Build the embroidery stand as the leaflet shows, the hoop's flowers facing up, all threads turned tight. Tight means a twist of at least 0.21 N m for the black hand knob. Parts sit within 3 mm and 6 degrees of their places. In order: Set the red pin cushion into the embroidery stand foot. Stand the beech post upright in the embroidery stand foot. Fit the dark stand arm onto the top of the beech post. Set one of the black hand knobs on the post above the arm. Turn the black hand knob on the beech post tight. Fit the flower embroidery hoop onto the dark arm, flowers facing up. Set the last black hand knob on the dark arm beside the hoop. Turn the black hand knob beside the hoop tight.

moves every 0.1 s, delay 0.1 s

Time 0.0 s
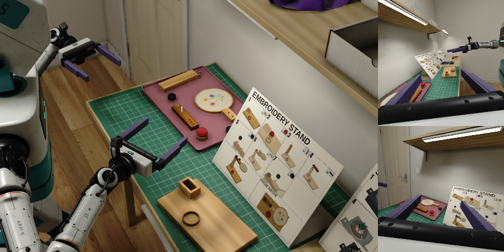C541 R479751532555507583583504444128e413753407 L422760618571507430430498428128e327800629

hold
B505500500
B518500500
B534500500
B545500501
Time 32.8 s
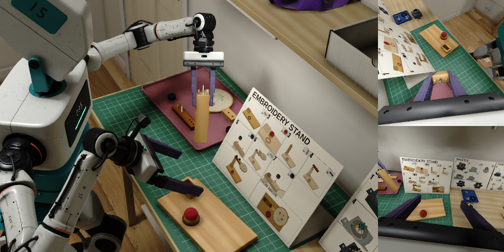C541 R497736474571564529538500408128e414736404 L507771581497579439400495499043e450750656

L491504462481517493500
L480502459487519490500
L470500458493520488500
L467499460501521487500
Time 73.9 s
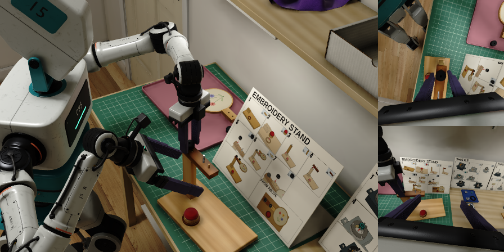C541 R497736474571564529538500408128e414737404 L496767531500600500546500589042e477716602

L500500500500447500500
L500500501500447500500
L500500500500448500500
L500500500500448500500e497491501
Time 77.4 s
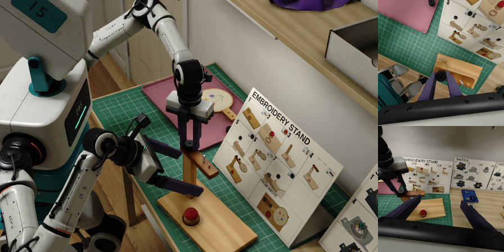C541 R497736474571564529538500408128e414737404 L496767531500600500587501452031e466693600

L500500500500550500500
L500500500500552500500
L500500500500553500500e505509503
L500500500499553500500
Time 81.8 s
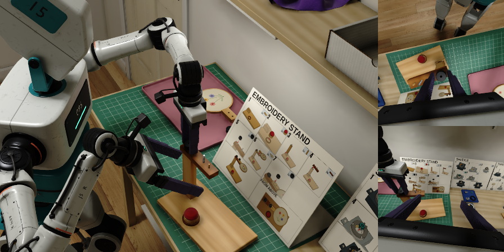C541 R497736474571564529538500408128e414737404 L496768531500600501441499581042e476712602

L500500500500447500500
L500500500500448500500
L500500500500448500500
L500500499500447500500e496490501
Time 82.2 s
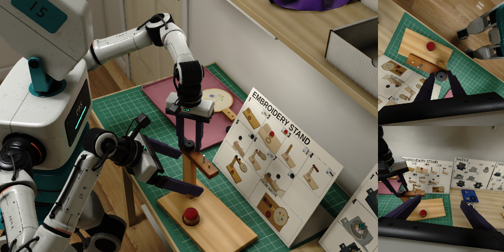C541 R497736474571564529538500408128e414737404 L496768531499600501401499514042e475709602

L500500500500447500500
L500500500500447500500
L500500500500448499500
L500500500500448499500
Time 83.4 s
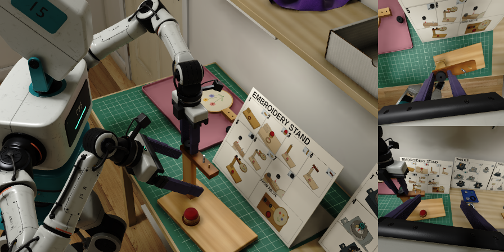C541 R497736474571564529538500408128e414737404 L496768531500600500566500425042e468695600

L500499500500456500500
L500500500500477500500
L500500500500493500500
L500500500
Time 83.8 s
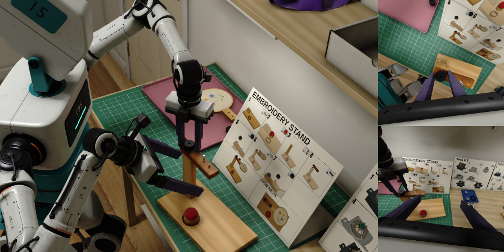C541 R497736474571564529538500408128e414737404 L496768531500600500591500458042e466692600

hold
L500500500500501500460
L500500500500501500460
L500500500500500500460
L500500500500500500466
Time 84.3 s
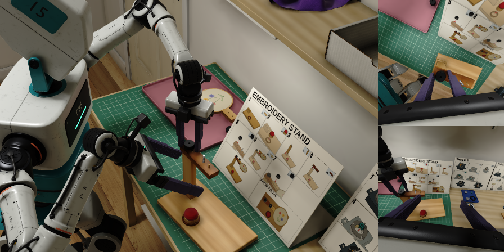C541 R497736474571564529538500408128e414737404 L496768531500600500590500457031e466692599

hold
hold
L500500500500508500500
L500500500500529500500
L500500500500546500500
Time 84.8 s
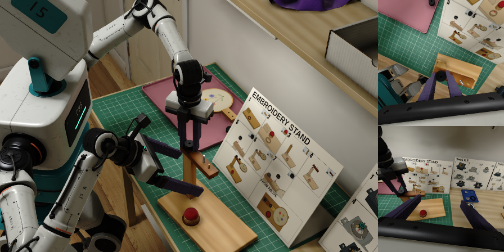C541 R497736474571564529538500408128e414737404 L496768531500600500585500448031e467693600

L500500500500552500500
L500500500500553500500
L500500500500553500500
L501500500500553500500e505509502
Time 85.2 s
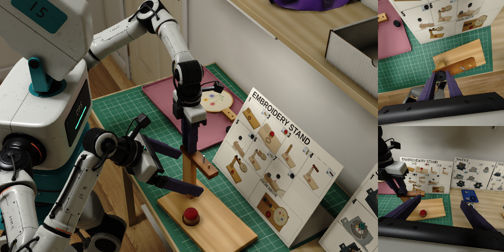C541 R497736474571564529538500408128e414737404 L496768531500600500523500403031e470699601

L501500500500553500500
L500500500500553500500
L500501500500553500500
L500501500500552500500
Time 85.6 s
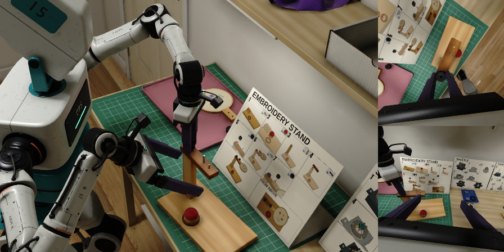C541 R497736474571564529538500408128e414737404 L496768531499600500445500416031e472704602

L500501500499552500500
L500501500499553500500e503507502
L500501500499553500500
L500501500499553500500
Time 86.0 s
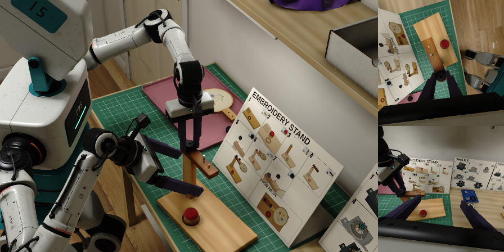C541 R497736474571564529538500408128e414737404 L496768531499600500402499482031e474707602

L500501500499553500500
L500501500500553500500
L500501499500553500500
L501501499499553500500
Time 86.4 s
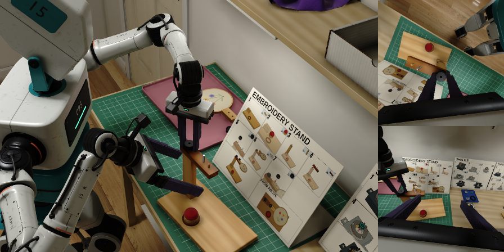C541 R497736474571564529538500408128e414737404 L496768531500600501419499559031e476711602

L501501500499553500500e501504501
L500501500499553500500
L500501499499553500500
L500501499500553500500
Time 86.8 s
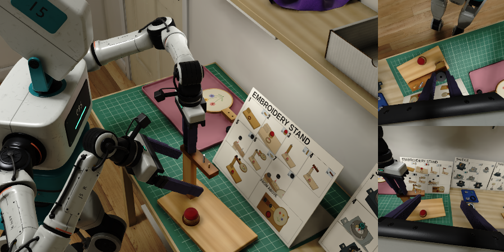C541 R497736474571564529538500408128e414737404 L496768531500600500487500599031e476714602

L500501499500553500500
L500501500499553500500
L500501500499553500500
L500501500500544501500
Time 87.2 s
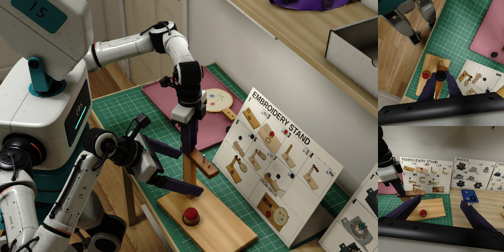C541 R497736474571564529538500408128e414737404 L496768531500600500563500578031e477717602

L500501499500524500500
hold
hold
L500501500500499501511
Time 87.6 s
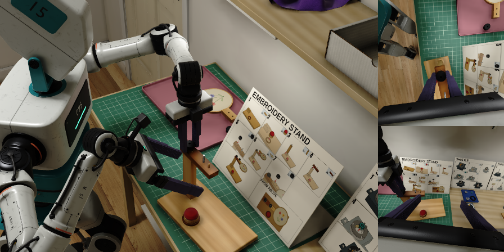C541 R497736474571564529538500408128e414737404 L496768531500600500584500555031e477718602

hold
L500501500500500500500
hold
L500500500500498500500
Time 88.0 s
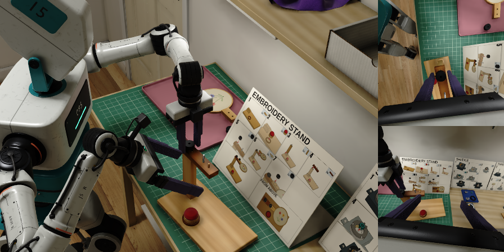C541 R497736474571564529538500408128e414737404 L496768531500600500584500555042e477718601

L500499500500481500500
L500499500500460500500e498493502
L500500500500448500500
L500500500500446500500
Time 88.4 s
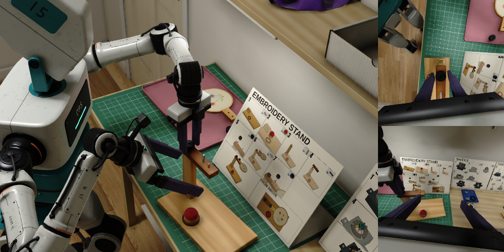C541 R497736474571564529538500408128e414737404 L496768531500600500555500584042e477716602

L500500500500446500500
L500500500500445500500
L500500500500445500500
L500500500500446500500e497491502
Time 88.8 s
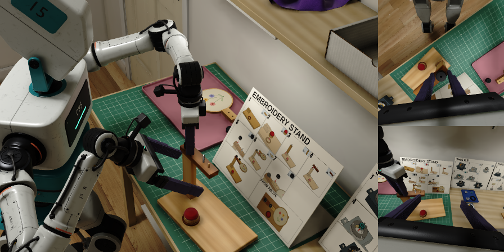C541 R497736474571564529538500408128e414737404 L496768531500600501475499597042e476714602

L500500500500446500500
L500499500500445500500
L500500500500445500500
L500500500500446500500
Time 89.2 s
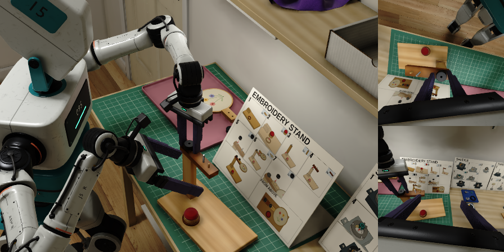C541 R497736474571564529538500408128e414737404 L496768531499600501411499546042e475710602

L500500500500446500500e496490501
L500500500500445500500
L500500500500446499500
L500500500500446499500
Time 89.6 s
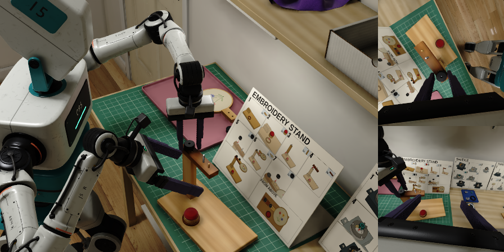C541 R497736474571564529538500408128e414737404 L496768531499600500406499465042e473706602

L500500500500445500500
L500500500500445500500e494488499
L500500500500446500500
L499499500500446500500
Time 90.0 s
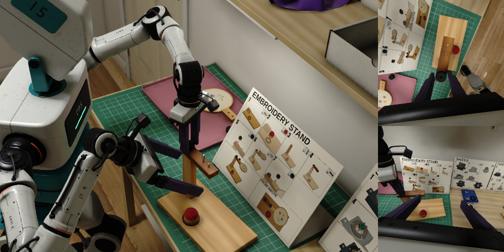C541 R497736474571564529538500408128e414737404 L496768531500600500463500407042e471701602

L500499500500446500500
L500500500500446500500
L500500499500446500500
L500500500500446500500e492486495
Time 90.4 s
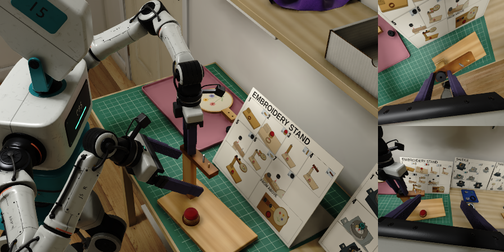C541 R497736474571564529538500408128e414737404 L496768531500600500543500410042e469697601

L500500500500445500500
L500500500500447500500
L500500500501464500500
L500500500500486500500
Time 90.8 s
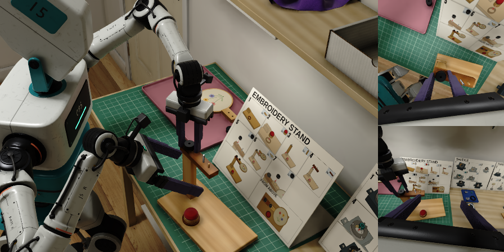C541 R497736474571564529538500408128e414737404 L496768531500600500594500467042e466692599

hold
hold
L500500500500501500460
L500500500500500500460
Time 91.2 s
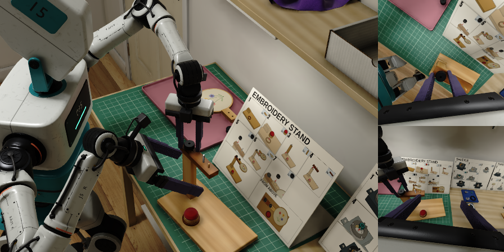C541 R497736474571564529538500408128e414737404 L496768531500600500596500473042e466692599

L500500500500500500460
L500500500500500500466
L500500500500502500500
L500500500500519500500
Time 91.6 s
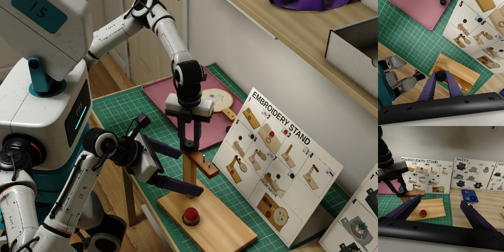C541 R497736474571564529538500408128e414737404 L496768531500600500596500472031e466692599

L500500500500540500500
L500500500500551500500
L500500500500553500500
L500500500500554500500
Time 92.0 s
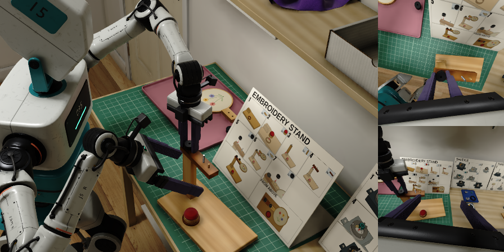C541 R497736474571564529538500408128e414737404 L496768531500600500563500422031e469697601

L501500500500554500500e506509502
L501500500500554500500
L500500500500554500500
L500500500500554500500
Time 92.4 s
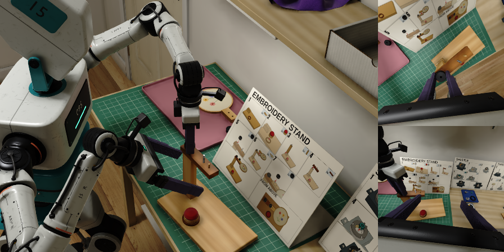C541 R497736474571564529538500408128e414737404 L496768531499600500486500401031e472701602

L500500500500554500500
L500500500499553500500
L500500500499553500500
L500500500499554500500e502506501
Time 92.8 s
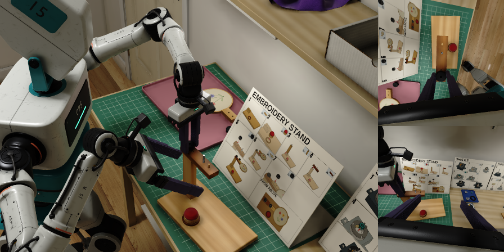C541 R497736474571564529538500408128e414737404 L496768531499600500418499443031e474707602

L500500500500554499500
L500500500500554499500
L501500500499554500500
L501500500499554500500
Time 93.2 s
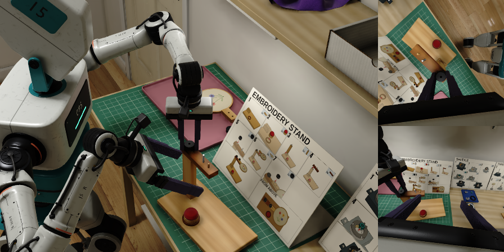C541 R497736474571564529538500408128e414737404 L496768531500600500402499522031e475710602

L500500500500554500500
L500500499500554500500
L500500500499554500500
L500500500499554500500e501504501
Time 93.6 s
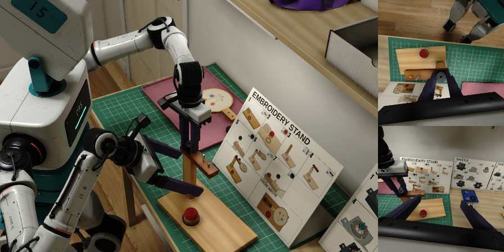C541 R497736474571564529538500408128e414737404 L496768531499600501450499586031e476714602

L500500500499553500500
L500500499500544500500
L500500499500533500500
L500500500499527500500
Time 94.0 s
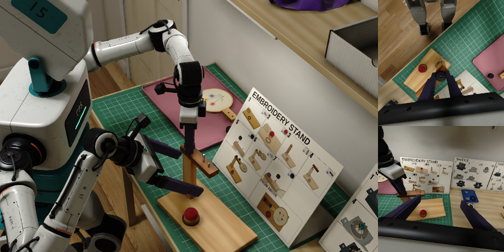C541 R497736474571564529538500408128e414737404 L496768531499600501519500598031e477716602

L500500500499526500500
L500500500500526500500
L500500500500526500500
L500500500500526500500
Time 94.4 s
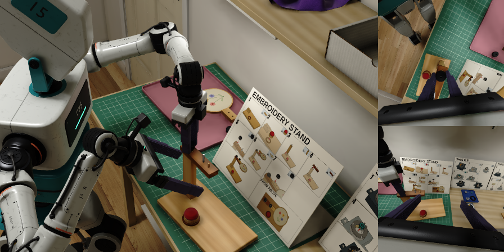C541 R497736474571564529538500408128e414737404 L496768531500600500555500584031e477717602

L500500500500526500500
L500500500500518500500
hold
hold
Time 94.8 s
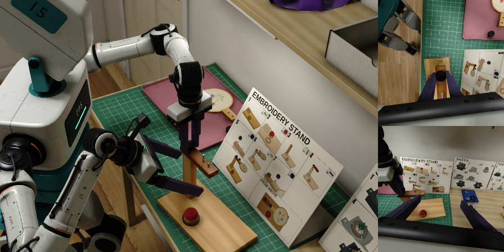C541 R497736474571564529538500408128e414737404 L496768531499600500576500564031e477718601

hold
hold
L500500500500501500511
hold
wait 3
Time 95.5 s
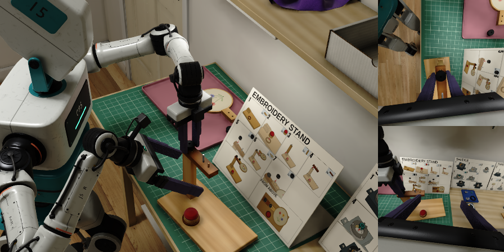C541 R497736474571564529538500408128e414737404 L496768531500600500577500564042e477718601

hold
hold
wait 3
R496497489500503501500 L500487500500500500503
R492494476499506501500 L500475500499499499500
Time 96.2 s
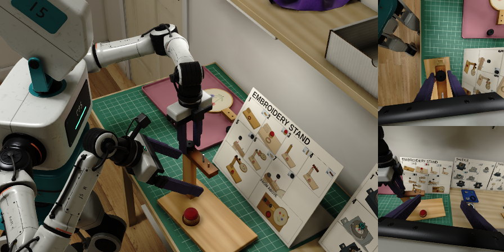C541 R496736472571565528537500407128e413737404 L497766531499600500577500564042e477717601

R489489463498508501500 L501475499495495497500
R488485455498510501500 L503483501491490495500
R489483453499512501500 L508490504488487494500
R489483452500512500500 L510496505488487494500e496502530
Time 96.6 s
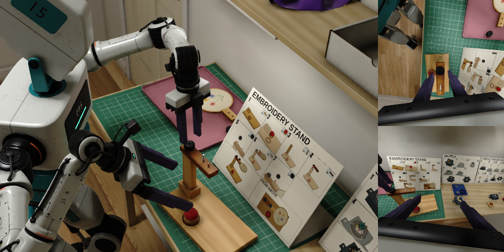C541 R491729454574566516522498403128e404734401 L498758532507599489568503573045e476715609

R489491451500513500500 L511499506488487495500
R489502452500513500500 L511499507488487495500
R491513461501512500500 L512499508488486496500
R493519471501510499500 L512500508488486496500
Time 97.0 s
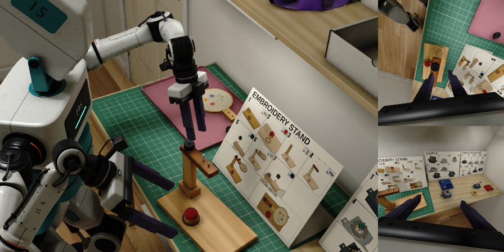C541 R487729434575566503504500400128e389734399 L503758535519595473552513584045e473718622

R495520480500508499500 L513500509487487497500
R497515487500506499500 L513500509487487497500
R499508495 L513501510488486498500
L512501511488486498500
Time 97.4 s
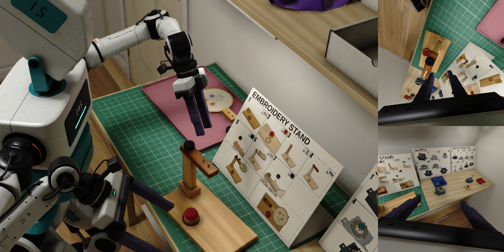C541 R485736428576564496495500400128e378733399 L509758539530587461535528590045e469723633

L511503512487486498500
L510504513487487499500
L509504514488487500500
R500500499 L508505515488486501500
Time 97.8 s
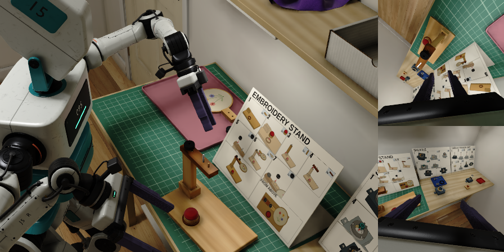C541 R485736428576564496495500400128e378733399 L513759545541578453517545588045e463729644

L507507516488486501500
L506508518488486502500
L505509519488486503500
L504510519488487504500
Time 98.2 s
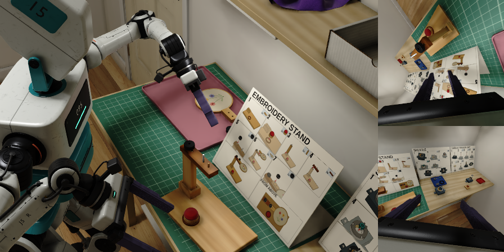C541 R485736428576564496495500400128e378733399 L516763552550570449496561579045e454735654

L502511519488487504500
L502512521489486505500
L501513522490486506500
L500513522490486507500
